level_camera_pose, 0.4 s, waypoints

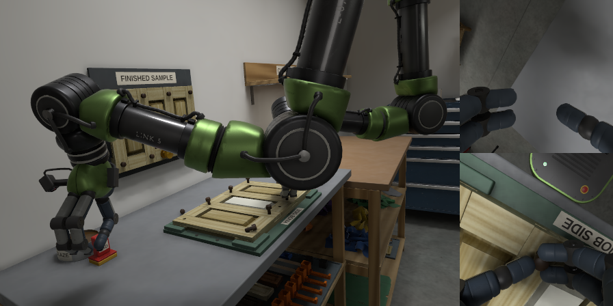R 130 291 811, 0 100 1, 3 1 -100, 3, tips 0 -10 128, 12 10 130, -12 10 130. L -241 227 448, -3 93 -38, 8 38 92, 36, tips 0 27 129, 12 -26 130, -12 -26 131. Base. Camera 320, -2 19 98, 100 9 0
R533573453500600501503501400003t500500500i500500500m500500500 L440557362497593462508538592036t500500500i500500500m500500500 B500500500

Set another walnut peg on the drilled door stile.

R533573453500600501503501400010t500494501i500505501m500504501
